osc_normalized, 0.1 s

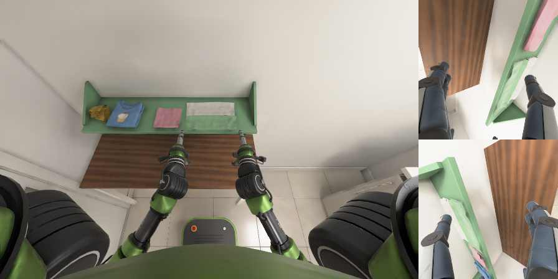R 440 -133 1200, 67 4 -74, -74 11 -66, 126, tips 0 -75 145, 12 74 147, -12 74 147. L 440 115 1200, 67 -5 -74, 74 11 66, 126, tips 0 75 146, 12 -74 147, -12 -75 147. Base. Camera 99 0 1833, 52 0 -85, 0 -100 0

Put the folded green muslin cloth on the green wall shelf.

[-0.022, -0.011, -0.031, -0.005, -0.012, 0.003, -1.00, 0.000, 0.000, 0.000, 0.000, 0.000, 0.000, 0.000, 0.000, 0.000, -0.021, 0.015, -0.034, 0.004, -0.012, -0.004, -1.00, 0.000, 0.000, 0.000, 0.000, 0.000, 0.000, 0.000, 0.000, 0.000, 0.000, 0.000, 0.000]
